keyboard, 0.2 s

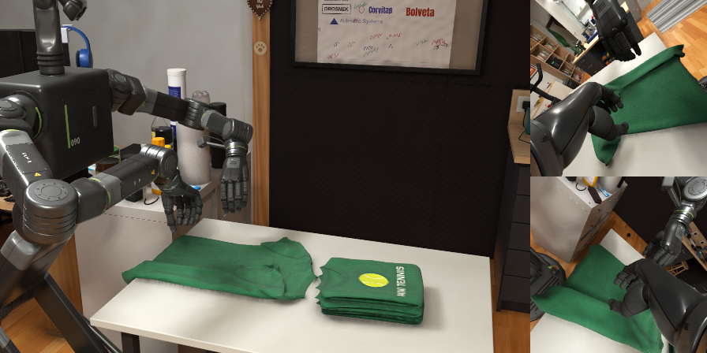R -222 598 1391, 2 100 -3, 32 3 95, 30, tips 15 24 124, 21 69 125, 4 69 125, -12 70 122, -28 72 109. L -98 609 1537, 3 99 -13, 8 12 99, 30, tips 15 -24 124, 21 -69 125, 4 -69 125, -13 -70 121, -28 -71 109. Base. Camera 1531, 0 32 95, 100 0 0

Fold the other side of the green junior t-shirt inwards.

R> a16 w10 i1 x1 L> d22 w8 q1 l1
